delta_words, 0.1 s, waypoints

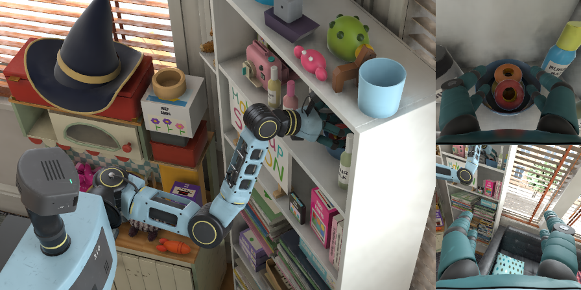R -278 1291 480, 78 11 62, 62 -26 -74, 112, tips 19 -66 131, 19 66 131, -19 66 131, -19 -66 131. L 225 1156 1161, 88 37 29, 31 0 -95, 70, tips 19 43 131, 19 -43 131, -19 -41 131, -19 41 131. Camera 2695, -5 72 69, 100 6 0

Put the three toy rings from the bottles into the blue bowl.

R right 1 tipaway 0 L left 10 up 8 near 4 tipaway 0 open 3t500502500i500498500m500496500r500504500
